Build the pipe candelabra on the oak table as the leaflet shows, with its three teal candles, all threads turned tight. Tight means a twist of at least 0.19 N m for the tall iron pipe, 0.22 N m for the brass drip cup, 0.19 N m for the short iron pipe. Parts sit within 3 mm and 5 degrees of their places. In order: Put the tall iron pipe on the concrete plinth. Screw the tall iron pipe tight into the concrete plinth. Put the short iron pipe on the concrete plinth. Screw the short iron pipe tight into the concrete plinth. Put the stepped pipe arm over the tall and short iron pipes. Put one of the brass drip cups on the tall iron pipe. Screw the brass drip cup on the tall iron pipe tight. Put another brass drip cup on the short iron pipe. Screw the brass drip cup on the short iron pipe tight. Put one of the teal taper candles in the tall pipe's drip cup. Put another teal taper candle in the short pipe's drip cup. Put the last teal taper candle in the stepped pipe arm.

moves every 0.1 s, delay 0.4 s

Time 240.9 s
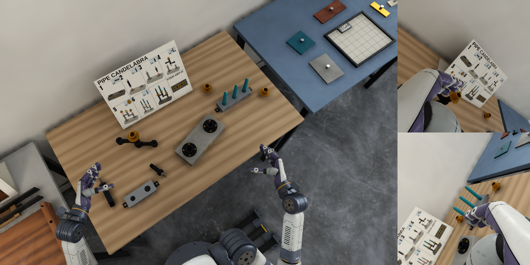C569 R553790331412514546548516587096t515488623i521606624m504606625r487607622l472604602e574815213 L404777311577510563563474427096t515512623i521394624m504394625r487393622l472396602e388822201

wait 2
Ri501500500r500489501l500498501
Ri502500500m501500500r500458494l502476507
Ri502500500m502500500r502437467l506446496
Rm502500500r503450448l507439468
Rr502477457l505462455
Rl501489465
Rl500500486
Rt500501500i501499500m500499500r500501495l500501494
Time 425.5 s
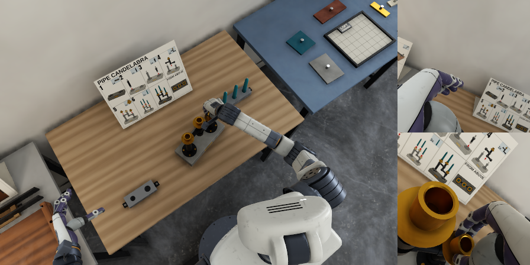C569 R507812388500600500447500585021t512528624i524564625m506565625r490543556l478542551e593781331 L410723280538553576590500456096t515512623i521394624m504394625r487393622l472396602e436762182

Rt500497500i499503500m500503500
Rt500496500i499505500m500505500
Rt502489500i500512500m500511500r500500503l500499504
Rt503491500i500510500m500508500r500499504l500499503
Rt503495500i500506500r500498507l501498506
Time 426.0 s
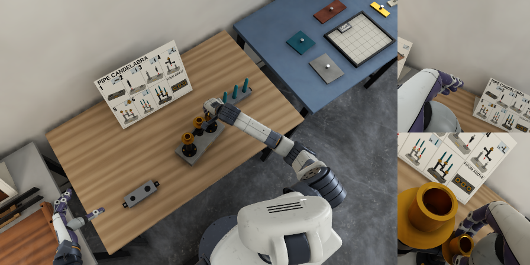C569 R508812389500600500449500586025t512526624i524566625m506566626r490543556l478542551e593781331 L410723280538553576590500456096t515512623i521394624m504394625r487393622l472396602e436762182

Rr500499504l500499503
R499500499t501501500r500501503l500500503
Rr500500502l500500502
R500500499r500500502
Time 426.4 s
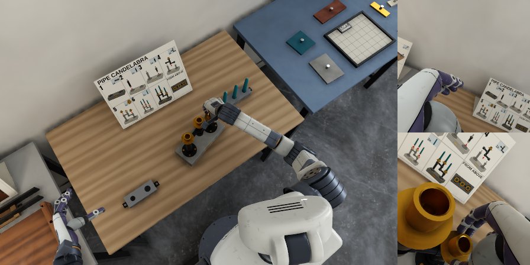C569 R508811389500600500449500586045t514516624i524577625m506576626r490542559l478541554e593781331 L410723280538553576590500456096t515512623i521394624m504394625r487393622l472396602e436762182

hold
Rr500499501l501500501
Rr500499501
R500492500t500503500i500498500m500498499
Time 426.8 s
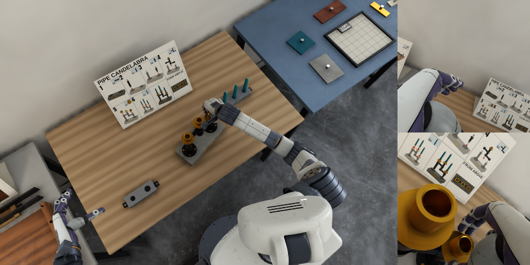C569 R507812388500600500449500586045t515517624i524577625m506576626r490541565l478540558e593781331 L410723280538553576590500456096t515512623i521394624m504394625r487393622l472396602e436762182

R500477500500501500500t501510499i500495500m500495499r500500499l500500499
R509473506498507505500t500504500i500498500m500497500r500500501l500499500
R525482516495518511500t500510498i500494499m500494499r500500498l500500499
R540496523493527517500t499496501i500501500m500502501r500500501l500500501
R546508527494531520500
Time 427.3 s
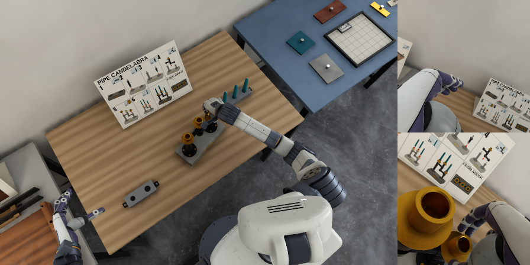C569 R508807388500600500449500586039t515520624i524575625m506574625r490540565l479540559e592780332 L410723280538553576590500456096t515512623i521394624m504394625r487393622l472396602e436762182

R549517528497532522500
R548521526500532522500m500501500
R547522525502533521500
R545522525504533521500
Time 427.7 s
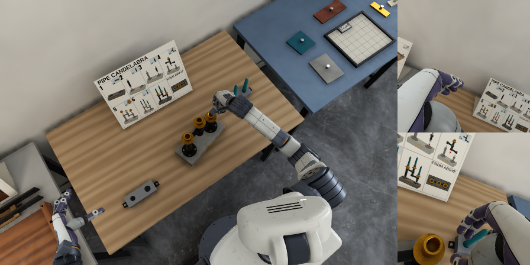C569 R523805399472596497488500599038t515521625i524574625m506574626r490540566l479539559e599783325 L410723280538553576590500456096t515512623i521394624m504394625r487393622l472396602e436762182

R544524525507533520500
R544525524510533519500e477512465
R541525523512532517500e479508475
R537524523514530515500e475506485
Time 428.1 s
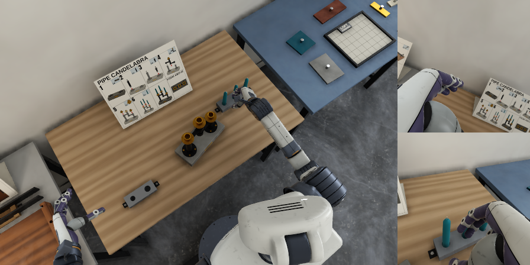C569 R543813411446582520536501593040t515520625i524574625m506574626r490540566l479539559e602789309 L410723280538553576590500456096t515512623i521394624m504394625r487393622l472396602e436762182

R527523521513525512500e468505494
R511519519509517507500e466502503
R501514514505510504500e472501507
R497505507e485500504
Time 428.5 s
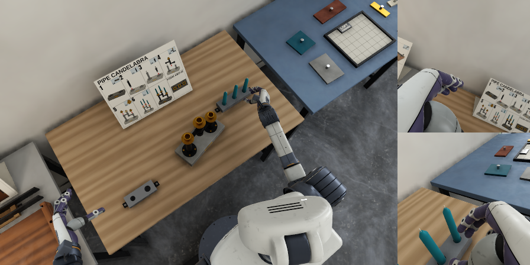C569 R560823422446561557573500569040t515520625i524574625m506574626r490540566l479539559e593792298 L410723280538553576590500456096t515512623i521394624m504394625r487393622l472396602e436762182

Re494500501
R499499500
hold
R497503504e499499505
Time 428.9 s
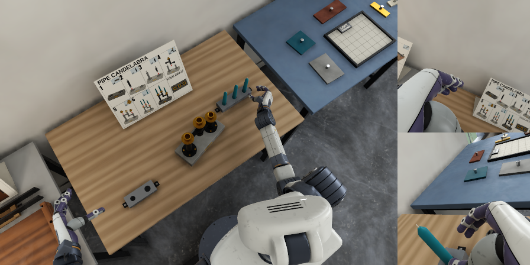C569 R562828427450555567581500559040t515520625i524574625m506574626r490540566l479539559e584793299 L410724280538553576590500456096t515512623i521394624m504394625r487393622l472396602e437762182

R492507510e499498513
R489511514e498497518
R488513516e496496521
R489512515e496495520
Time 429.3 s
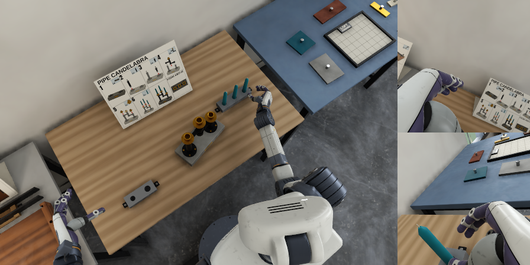C569 R562828428450555567581500559040t515520625i524574625m506574626r490540566l479539559e583793300 L410723279538553576590500456096t515512623i521394624m504394625r487393622l472396602e437762182

R490511513e497494520
R491510513t500513500i500488500m500488500e496494518
R492509512m500487500e492495516
R493507508t500514500i500487500m500487500
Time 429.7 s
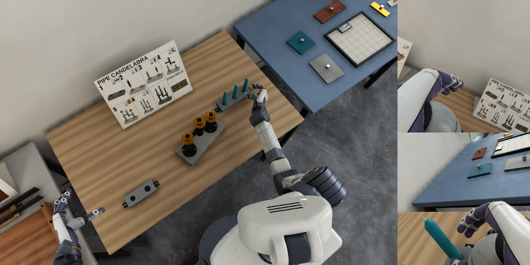C569 R557833434450555568581500559040t515520625i524574625m506574626r490540566l479539559e581791309 L410723280538553576590500456096t515512623i521394624m504394625r487393622l472396602e436762182

Rt501504499i500498499m500498499
R499501501t501507497i499497498m500497498r500500498l500500499
Rt501512496i499495498m500496497r500500497l501500497
Rm500495498
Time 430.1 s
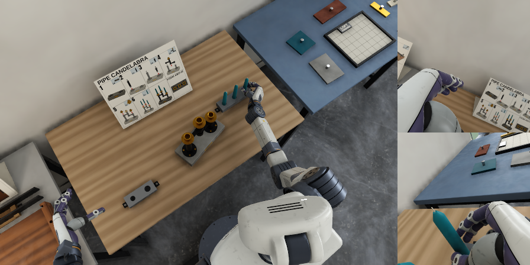C569 R553837439450555568581500559016t515531625i524563626m506562626r490540566l479539559e579789315 L410723280538553576590500456096t515512623i521394624m504394625r487393622l472396602e436762182

Ri499494499m500495498r500500497l501501497
Rr500500497
Rl500500498
Rr500500497l500500498
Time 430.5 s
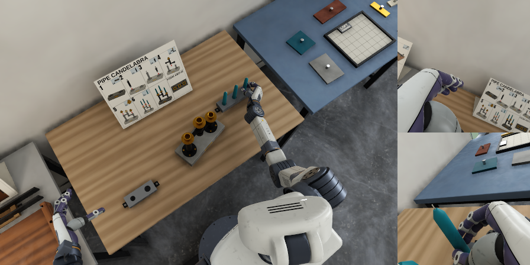C569 R553837439450555567581500559014t515533624i524562625m506562625r490540563l479539557e578789316 L410723280538553576590500456096t515512623i521394624m504394625r487393622l472396602e436762182

R501491500
R501477500r500501497l500501498e515501497
R500461496500499500500e525502494
R499449488500496500500e532502489
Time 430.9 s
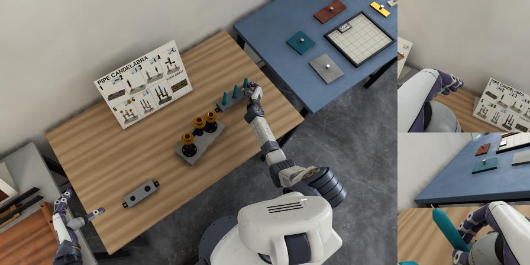C569 R553837439450555567581500559014t515533624i523562625m506562625r490540560l479540554e578789316 L410723280538553576590500456096t515512623i521394624m504394625r487393622l472396602e436762182

R496444478500494500500r499501498l500501498e535502485
R495443470500493500500e535500483
R494445465500493500500e532499483
R493446464501493500500r500502499e529498486
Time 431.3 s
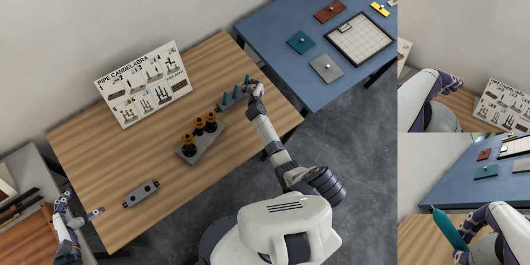C569 R553819436448555566579500562014t515533624i523562625m506562625r490541557l479541552e587790313 L410723280538553576590500456096t515512623i521394624m504394625r487393622l472396602e436762182

R492449462501493500500e524498488
R490451460500493501500e519497489
R485454457500493501500e513498489
R480460454500494500500e505500489
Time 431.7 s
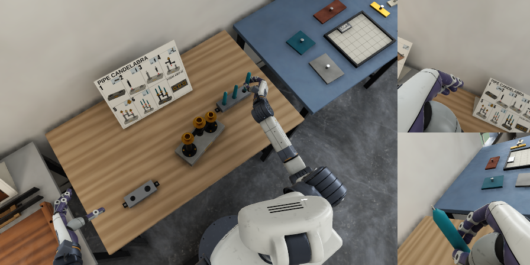C569 R550796420443555561573500569014t515533624i523562625m506562625r490543556l478542551e601790306 L410723280538553576590500456096t515512623i521394624m504394625r487393622l472396602e437762182

R475468452500494500500e498503488
R470473450500494500500e492505486
R466480450500493500500e486506484
R463487451500493500500e484506484
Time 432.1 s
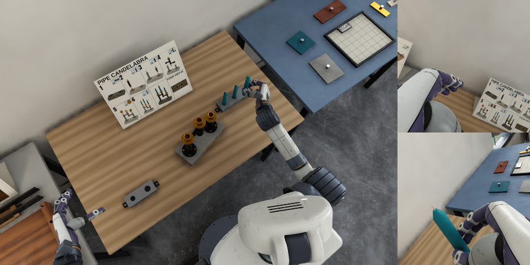C569 R544779404438555556567500575014t515533624i523562625m506562625r490543555l478542551e606789301 L410723280538553576590500456096t515512623i521394624m504394625r487393622l472396602e437762182

R460492451500494500500e486505487
R459496452500494500500e491502497
R457498453500494501500e491502503
R455499455500493501500e487502510
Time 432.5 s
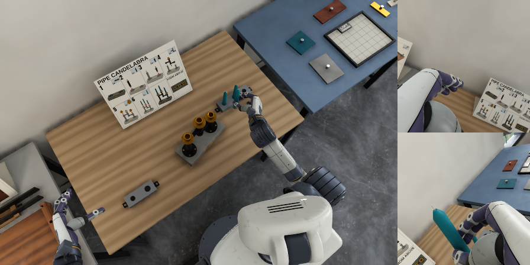C569 R530770382433555549559500581014t515533624i523562625m506562625r490543555l478542551e601791294 L410723280538553576590500456096t515512623i521394624m504394625r487393622l472396602e436762182

R452500459500493500500e480502518
R448500464500494500500e472500529
R446501481500494501500e468495541
R446503506500493500500e467492543
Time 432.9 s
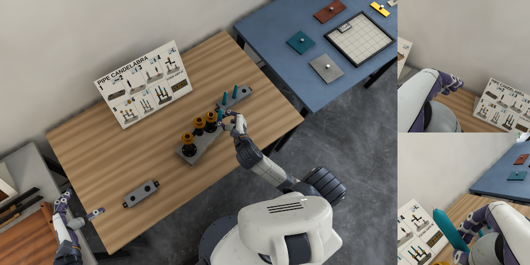C569 R512769361428555543552500586014t515533624i523562625m506562625r490543555l478542551e596792294 L410723280538553576590500456096t515512623i521394624m504394625r487393622l472396602e437762182

R458511520500494500500e478492534
R476520517e496495516
R491520509500498500500
R499510502
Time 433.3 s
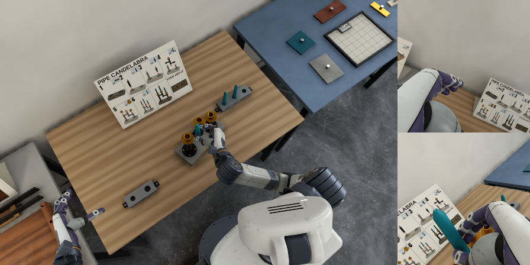C569 R489770352425555537544500590014t515533624i523562625m506562625r490543555l478542551e583791309 L410723279538553576590500456096t515512623i521394624m504394625r487393622l472396602e436762182

hold
hold
hold
hold
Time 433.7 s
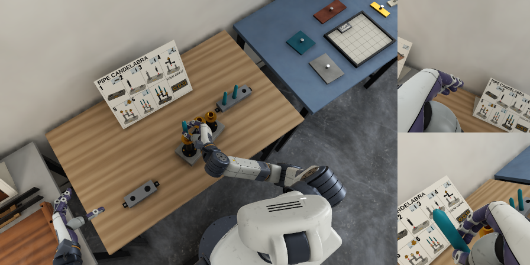C569 R483777357423555534541500591014t515533624i523562625m506562625r490543555l478542551e582790313 L410723280538553576590500456096t515512623i521394624m504394625r487393622l472396602e437762182

R500500501
R501499501
hold
hold
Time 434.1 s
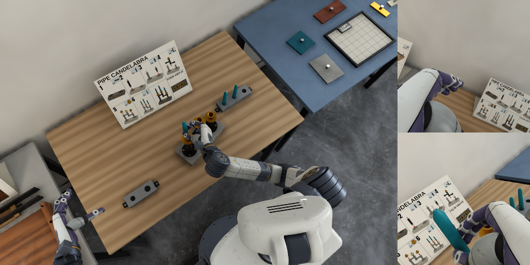C569 R482777357424555534541500591014t515533624i523562625m506562625r490543555l478542551e582790313 L410724280538553576590500456096t515512623i521394624m504394625r487393622l472396602e437762182

hold
R501501501
R502503500500500501500
R503504499
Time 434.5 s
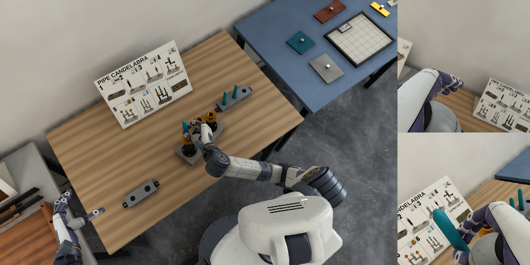C569 R483776357423555534541500591014t515533624i523562625m506562625r490543555l478542551e582790313 L410723280538553576590500456096t515512623i521394624m504394625r487393622l472396602e437762182

R502505499
R500505500t500510497i500493498m499496499
R499506500
R500506500
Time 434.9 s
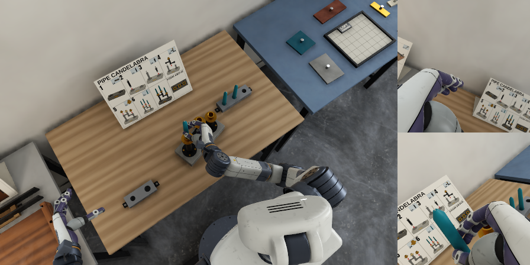C569 R483778357423554534541500591014t515533624i523562625m506562625r490543555l478542551e584790313 L410723280538553576590500456096t515512623i521394624m504394625r487393622l472396602e437762182

R500506500
R500505501
R500505500
R500505500
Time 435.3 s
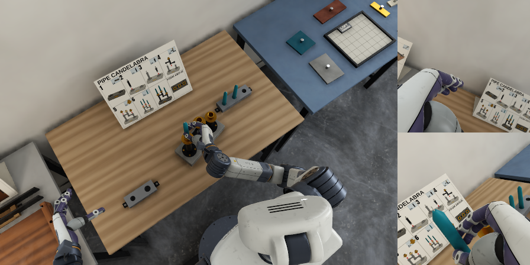C569 R483780357423554534541500591013t514533624i524562625m506562625r490543555l478542551e585790312 L410723280538553576590500456096t515512623i521394624m504394625r487393622l472396602e437762182

R500505500
R500506500
R500506500
R500505500
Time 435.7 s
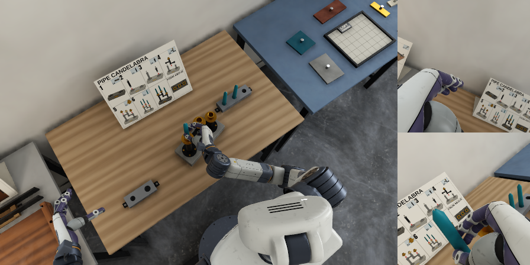C569 R483782357423554534541500591013t514533624i524562625m506562625r490543555l478542551e586790311 L410723280538553576590500456096t515512623i521394624m504394625r487393622l472396602e437762182

R500505500e503499503
R500504500e503499503
R500502501t502510497i498494498
hold
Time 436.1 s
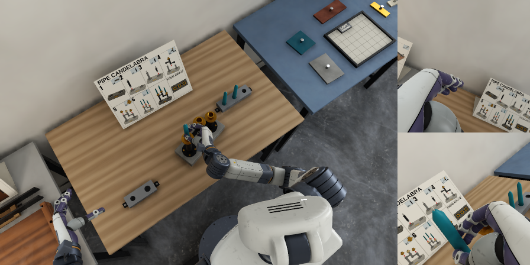C569 R483784357423554534541500591013t514533624i524562625m506562625r490543555l478542551e587790310 L410723280538553576590500456096t515512623i521394624m504394625r487393622l472396602e437762182

hold
R500501500
Rt500505499i500496499m500498500
Rt501500500i501500500m500499500
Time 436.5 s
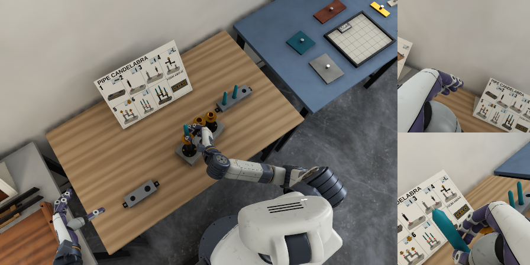C569 R483785357423554534541500591013t515533624i524562625m506562625r490543555l478542551e587790311 L410723280538553576590500456096t515512623i521394624m504394625r487393622l472396602e437762182

Rt500498500i500502500m500502500
Rt500496500i499504500m500505500
Rt499489500i500510500m500511500r500499502l500499501
Rt500489500i500509500r500496503l501497503
Rr500499505l501498505
Rt500497500r500499504
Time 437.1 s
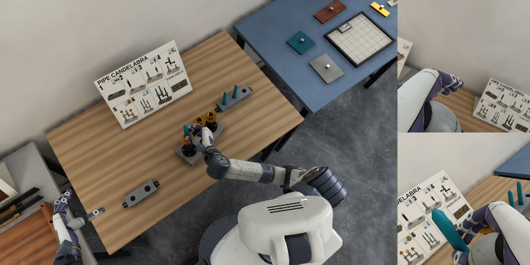C569 R483786357423554534541500591018t515531624i524564625m506564625r490543555l478542551e587790311 L410723280538553576590500456096t515512623i521394624m504394625r487393622l472396602e437762182

R503498499t500498500i500502500m501502500r500500506l500500502
R513491494t500499500r500499505l500500503
R525485492500501500500
R537484494500503500500r500500502l500500503
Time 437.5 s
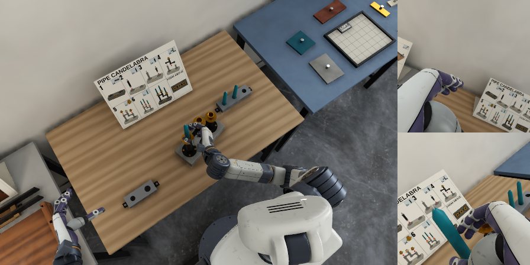C569 R483786357423554534541500591037t515520624i524573625m506573625r490541560l479539555e587790311 L410723280538553576590500456096t515512623i521394624m504394625r487393622l472396602e437762182

R544491502500505500500e535495498
R546505516500507500500e541491502
R542518530500508500500e540489502
R538526536500509500500e535488501
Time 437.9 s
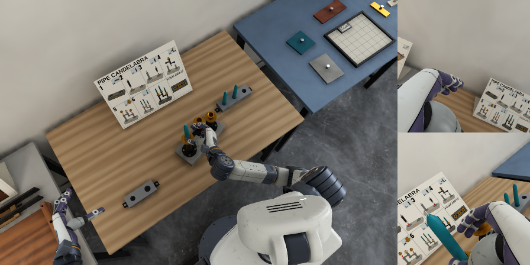C569 R491781355423554535542500591040t515519624i524574625m507575625r490540565l478539558e594790309 L410724280538553576590500456096t515512623i521394624m504394625r487393622l472396602e437762182

R535528537500509500500e529488502
R533529538500509500500e523490502
R533530539500509499500e517492502
R532531539500510499500e512493502
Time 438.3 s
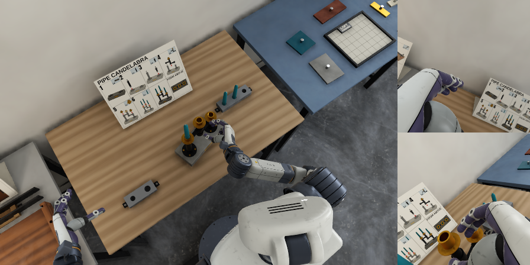C569 R510785364427554542551500586040t515519624i524575625m507575625r490540566l478539559e611785310 L410723280538553576590500456096t515512623i521394624m504394625r487393622l472396602e437762182

R531532539500510500500e508495503
R530531539500509500500e504497504
R530531540500509499500e501498505
R530531540500509500500e496499506
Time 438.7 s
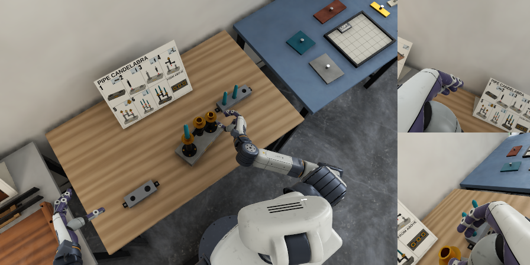C569 R524797380434554552562500579040t515519624i524575625m507575625r490540566l478539559e619781311 L410723279538553576590500456096t515512623i521394624m504394625r487393622l472396602e437762182

R529531539500509500500e493501507
R527530538500509500500e489503508
R522528536500508500500e485504509
R512523529499506499500e481505508
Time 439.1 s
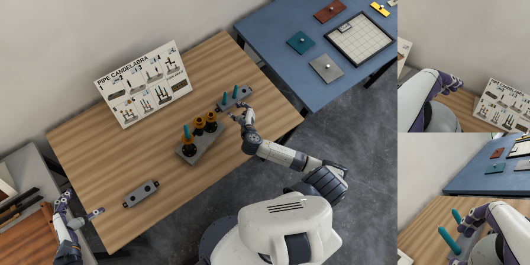C569 R538811398441554560572500570040t515519624i524575625m507575625r490540566l478539559e620780313 L410723280538553576590500456096t515512623i521394624m504394625r487393622l472396602e437762182

R503517520499504499500e480507505
R499508510e487505501
R499502503
hold
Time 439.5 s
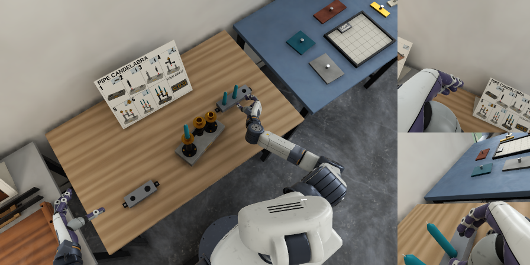C569 R549824414449554567579500561040t515519624i524575625m507575625r490540566l478539559e614782317 L410723280538553576590500456096t515512623i521394624m504394625r487393622l472396602e436762182

hold
hold
hold
R499500499
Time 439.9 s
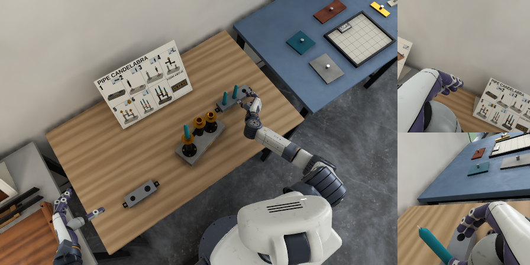C569 R549827419451555568581500559040t515519624i524575625m507575625r490540566l478539559e611783317 L410723280538553576590500456096t515512623i521394624m504394625r487393622l472396602e437762182

hold
hold
hold
R496506506
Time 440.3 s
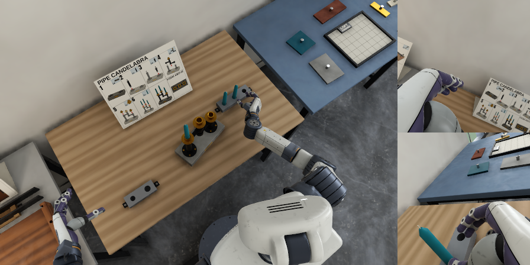C569 R548827418451555568581500559040t515519624i524575625m507575625r490540566l478539559e611783317 L410723280538553576590500456096t515512623i521394624m504394625r487393622l472396602e437762182

R491511513
R488512516
R488512515
R489511514
R491510513t500506500i500494500m500494500
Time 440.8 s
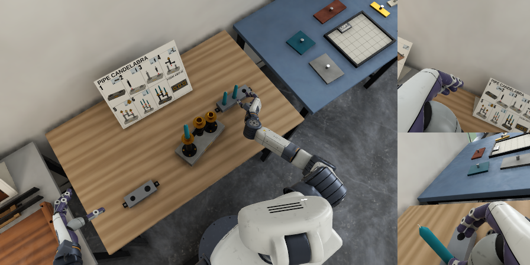C569 R547829421451555568581500559040t515519624i524575625m507575625r490540566l478539559e607784318 L410723279538553576590500456096t515512623i521394624m504394625r487393622l472396602e437762182

R492510512t500512500i500488500m500488500
R492509511500499500500t500512500i500488500m500488500
R495505506500500500500t500511500i500489500m500489500
R499501502t500503499i499497499m500498499l501500500
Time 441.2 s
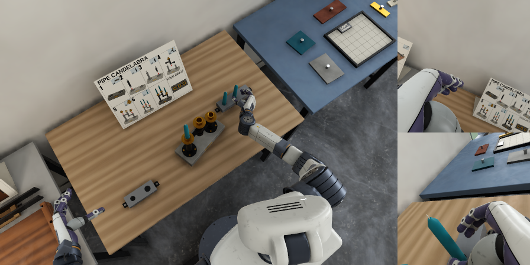C569 R542834426451555568581500559040t515520624i524574625m507575625r490540566l478539559e598784322 L410723280538553576590500456096t515512623i521394624m504394625r487393622l472396602e437762182

Rt500506498i499497499m499497498r500500498l501500498
Rt501511496i499496498m499495497r500500497
Rl501500497
Rt501510497i499494498m500494498r500500497
